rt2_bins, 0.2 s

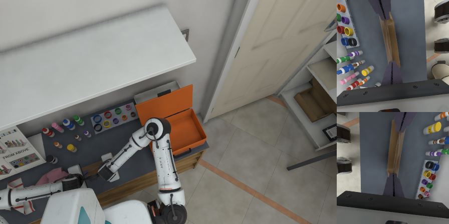R 392 -46 83, 36 -1 -93, 93 -2 36, 2. L 394 111 82, 36 0 -93, -93 1 -36, 2. Base. Camera 63 -234 1281, 38 -15 -91, -38 -93 -1

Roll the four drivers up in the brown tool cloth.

0 125 129 125 128 125 128 249 126 128 126 128 127 128 248 128 128 128
